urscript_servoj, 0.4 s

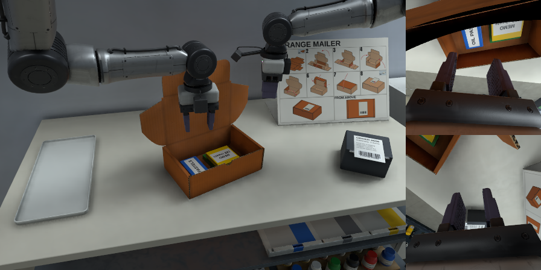R joints 2 53 -56 123 30 -77 1, 235 -255 208, 0 0 -100, 86 -51 0, 30. L joints 27 15 -94 103 25 -87 79, 204 -25 170, 1 0 -100, -24 -97 0, 50. Torso joints 623. Base. Camera -447 237 587, 77 -33 -54, -39 -92 -1
servoj([0.0362, 0.9308, -0.9699, 2.1425, 0.5180, -1.3501, 0.0200]) # right
rq_move(173) # right
servoj([0.4640, 0.2574, -1.6361, 1.7966, 0.4411, -1.5114, 1.3730]) # left
rq_move(120) # left
set_torso([0.623])
set_base([0.000, 0.000, 0.0000])

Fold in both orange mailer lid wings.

servoj([0.1341, 1.0164, -0.9907, 2.1627, 0.7370, -1.1614, -0.3779]) # right
servoj([0.6350, 0.4892, -1.7680, 2.1200, 0.5099, -1.4981, 1.0138]) # left
rq_move(177) # left
